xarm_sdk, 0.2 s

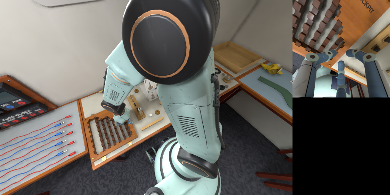R 290 185 87, -1 -4 -100, 14 -99 4, 28, tips 0 -22 146, 19 11 146, -19 11 147. Base. Camera 34 176 693, 48 -27 -83, -48 -88 0
arm.set_servo_cartesian([289.6, 185.3, 87.2, 177.6, 0.8, 8.2])
arm.set_gripper_position(165)
arm.move_thumb(0.0, -21.7, 146.4)
arm.move_index(18.8, 11.2, 146.4)
arm.move_middle(-18.9, 10.9, 146.6)
base.move(0.0, 0.0, 0.0)

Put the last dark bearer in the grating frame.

arm.set_servo_cartesian([343.6, 165.7, 102.6, 178.5, 1.0, 18.3])
arm.set_gripper_position(174)
arm.move_thumb(0.0, -23.2, 146.4)
arm.move_index(19.1, 11.5, 146.4)
arm.move_middle(-19.1, 11.0, 146.7)
base.move(0.0, -0.1, 0.0)
